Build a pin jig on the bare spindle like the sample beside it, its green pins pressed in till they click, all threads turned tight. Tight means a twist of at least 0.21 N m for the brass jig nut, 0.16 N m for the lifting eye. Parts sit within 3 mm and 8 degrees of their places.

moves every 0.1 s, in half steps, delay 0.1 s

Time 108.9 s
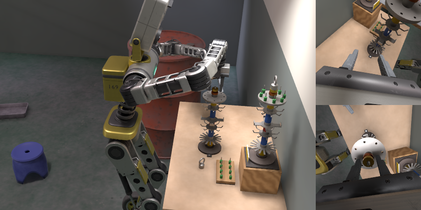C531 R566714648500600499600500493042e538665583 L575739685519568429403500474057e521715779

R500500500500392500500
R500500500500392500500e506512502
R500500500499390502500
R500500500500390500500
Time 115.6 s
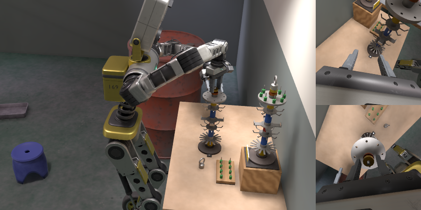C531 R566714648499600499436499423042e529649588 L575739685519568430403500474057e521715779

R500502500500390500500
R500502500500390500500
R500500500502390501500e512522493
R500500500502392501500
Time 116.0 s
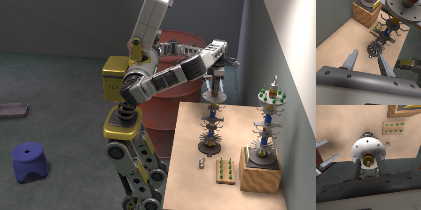C531 R566714648500600499514499401042e533655585 L575739685519568429403500474057e521715779

R500500500500392500500
R500500500500390500500
R500500500500390500500
R500500500500390500500
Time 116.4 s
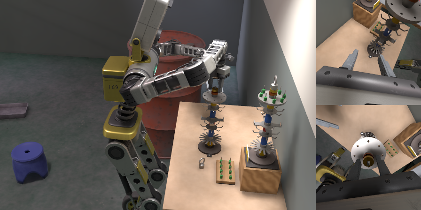C531 R566714648500600500583500444042e536661583 L575739685519568429403500474057e521715779

R500500500500390500500e509518498
R500500500499392502500
R500500500499390502500
R500502500502390501500
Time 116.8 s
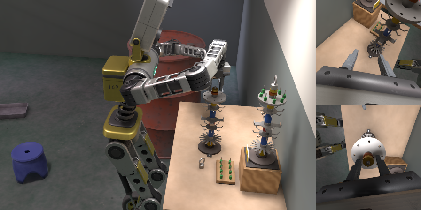C531 R566714648500600499597501524042e538665583 L575739685519568429403500474057e521715779

R500502500502390501500
R500500500500390500500e506514502
R499500502500392500500
R499500502500392500500 L500500500
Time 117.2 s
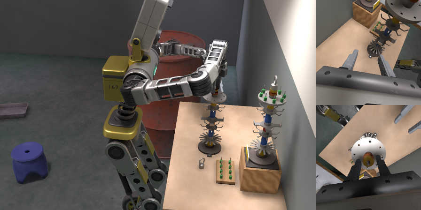C531 R566714648500600500547500588042e540670582 L575739685519568430403500474057e521715779

R500500500499390502500
R500500500499390502500
R500500500500390500500
R500500500502390501500e502510499
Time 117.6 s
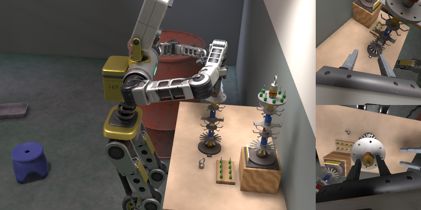C531 R566714648499600499466500594042e541674583 L575739685519568430403500474057e521715779

R500500500500390500500
R501500498500416500500e507524504
R500500500500460500500
R500500500
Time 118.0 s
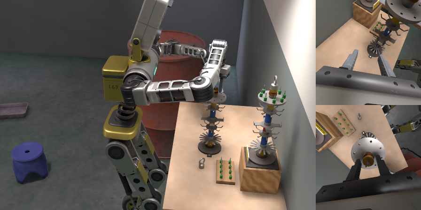C531 R566714648500600500410500544042e542678583 L575739685519568429403500474057e521715779

R500500500
R500500500500502500460
R500500500500500500460
R500500500500500500467
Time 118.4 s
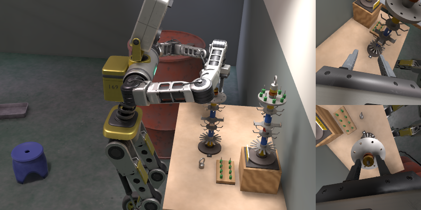C531 R566714648500600500409500541033e542679583 L575739685519568429403500474057e521715779

hold
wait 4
R500500500500546500500e493476496
R500500500500592500500
R500500500500608500500
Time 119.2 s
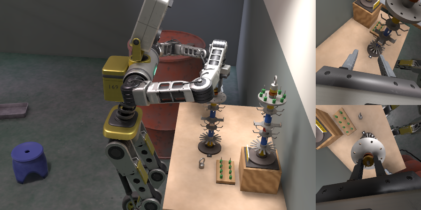C531 R566714648500600500415500553029e542677583 L575739685519568429403500474057e521715779

R500500500500610500500e494478500
R500500500498610499500
R500500500498610499500
R500500500498610499500
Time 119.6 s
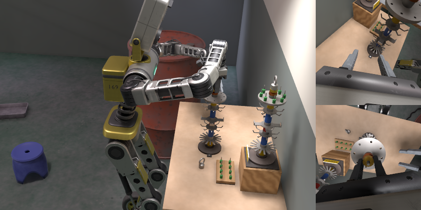C531 R566714648499600500482500598029e540672582 L575739685519568429403500474057e521715779

R500500500498610499500
R500500500498610499500e493478502
R500500500498610499500
R500500500498610499500
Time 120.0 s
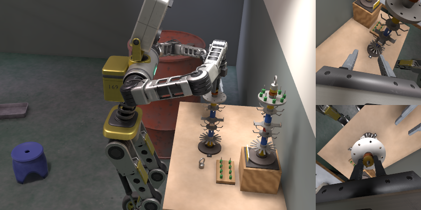C531 R566714648500600500561500579029e539668582 L575739685519568429403500474057e521715779

R500500500498608501500
R500500500498608501500e490474505
R500500500498610499500
R500500500498610499500
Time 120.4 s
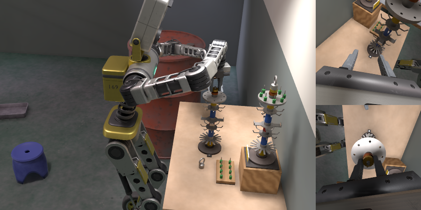C531 R566714648500600500600500508029e537664583 L575739685519568430403500474057e521715779

R500500500500610500500
R500500500500610500500
R500500500498610499500
R500500500498610499500
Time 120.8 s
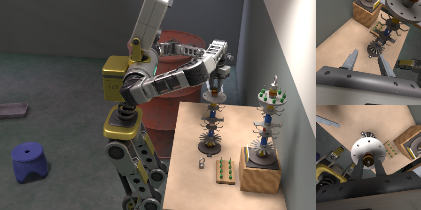C531 R566714648500600500572500431029e535659583 L575739685519568429403500474057e521715779

R500500500498610499500
R500500500498610499500
R500500500498610499500
R500500500498610499500
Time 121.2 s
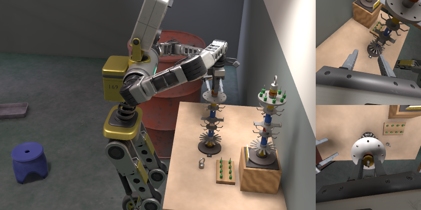C531 R566714648499600500497500400029e533654585 L575739685519568429403500474057e521715779

R500500500498608499500
R500500500498608499500e482470520
R500500500498610501500
R500500500498610501500
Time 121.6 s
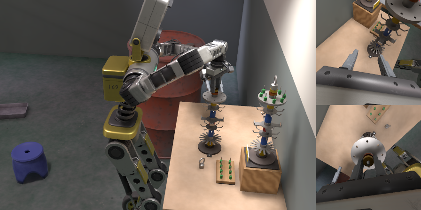C531 R566714648500600500424500435029e529648587 L575739685519568430403500474057e521715779

R500500500498610501500e477466529
R500500500498610501500
R500500500498602501500e476468533
R500500500500562500500
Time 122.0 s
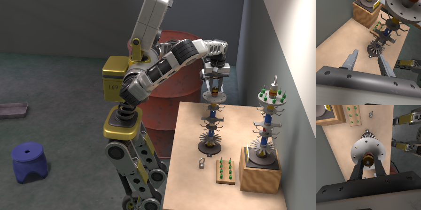C531 R566714648500600500401500513029e524641593 L575739685519568429403500474057e521715779

R500500500500522500500
hold
hold
R500500500500498500513
